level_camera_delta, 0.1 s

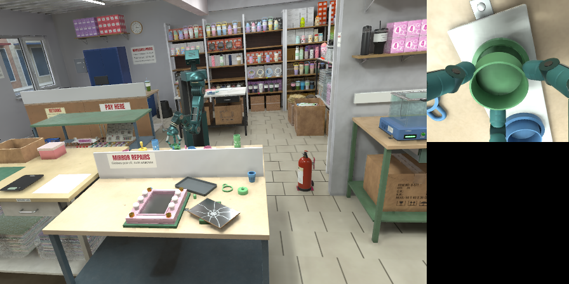R -391 758 2068, -1 100 0, 83 1 56, 54, tips 0 -34 152, 32 18 152, -30 17 152. Base. Camera 827, -3 35 94, 100 9 0

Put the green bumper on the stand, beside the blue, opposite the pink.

R502504503501501500485t500510497i486493496m514493495 B500500500
